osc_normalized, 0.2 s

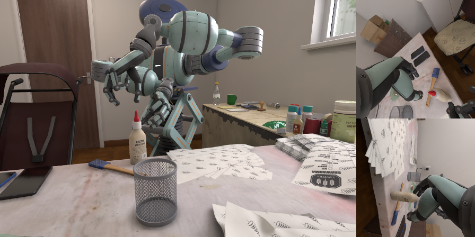R 488 226 112, 78 -28 -56, 41 91 11, 56, tips 15 11 124, 24 82 126, 6 82 126, -10 40 66. L 588 239 200, 4 19 -98, -82 57 7, 40, tips 15 -19 124, 24 -74 125, 6 -75 125, -10 -40 66. Camera 1001 667 260, -83 -51 -20, -52 85 -1

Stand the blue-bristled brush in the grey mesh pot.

[-0.068, -0.174, 0.133, 0.127, 0.102, -0.147, -0.17, 0.000, 0.000, 0.000, 0.000, 0.000, 0.000, 0.000, 0.000, 0.000, 0.000, 0.000, 0.000, 0.046, -0.024, -0.002, 0.070, -0.033, 0.212, 0.15, 0.000, 0.000, 0.000, 0.000, 0.000, 0.000, 0.000, 0.000, 0.000, 0.000, 0.000, 0.000]
